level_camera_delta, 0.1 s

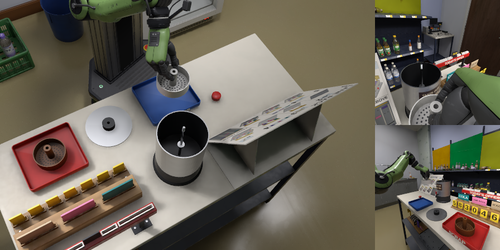R 42 941 673, 43 88 -19, -40 0 -92, 7, tips 15 31 124, 16 61 125, 6 44 63, -10 42 56. Base. Camera 2058, 8 88 47, 100 -9 0

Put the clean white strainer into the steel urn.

R506461464500508500493t502518494i502483493m500500500r500499500
